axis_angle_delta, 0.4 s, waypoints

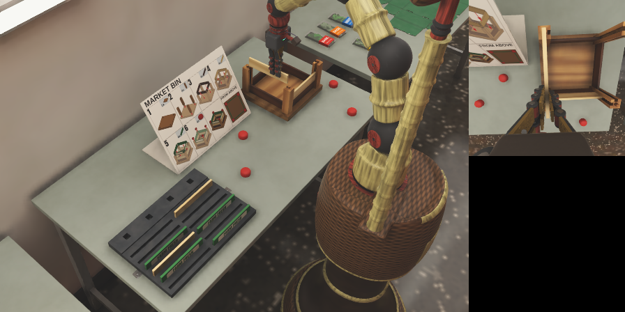R 543 -305 1024, -4 0 -100, -16 -99 0, 7. Base. Camera -118 1140 2306, 34 -57 -75, -86 -50 0

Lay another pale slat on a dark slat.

position: 0.0 0.0 -1.2; gripper: 0.0
